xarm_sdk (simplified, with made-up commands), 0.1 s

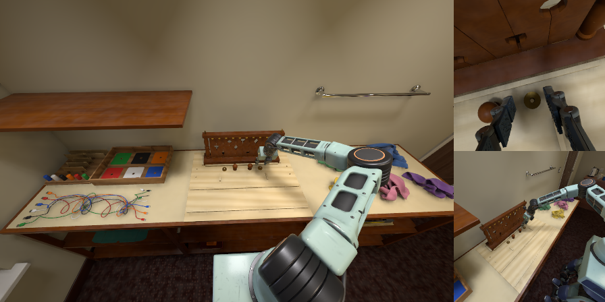R 630 -119 71, 34 0 -94, 0 -100 0, 46. Base. Camera 1 131 814, 71 -3 -70, -4 -100 0
arm.set_servo_cartesian([630.1, -119.5, 71.3, 180.0, -20.0, -0.3])
arm.set_gripper_position(284)
base.move(0.0, 0.0, 0.0)

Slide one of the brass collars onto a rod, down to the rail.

arm.set_servo_cartesian([630.2, -119.5, 68.9, 180.1, -20.1, -0.3])
